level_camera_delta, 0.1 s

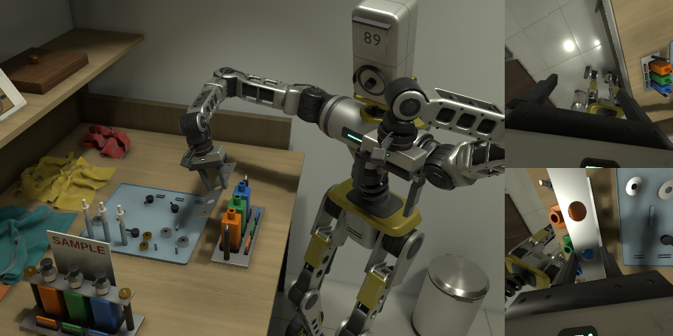R -77 798 1108, 32 94 -8, -92 33 21, 42. L 276 534 723, 0 100 0, -67 0 74, 110. Base. Camera 977, 2 55 83, 100 -4 0

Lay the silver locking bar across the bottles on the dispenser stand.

R504501498500497499492 L500500500 B500500500
